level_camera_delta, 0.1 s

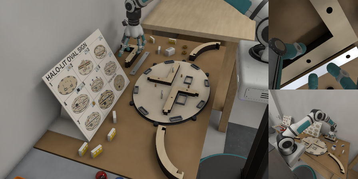R -6 731 1340, 0 100 0, 93 0 -36, 49, tips 0 -32 147, 113 -36 129, 19 26 147, -19 26 146, -113 -36 129. Base. Camera 786, 0 60 80, 100 1 0

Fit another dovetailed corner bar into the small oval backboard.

R500510499500500500501t500500500i500500500m501501500r500500500l500500500 B500500500
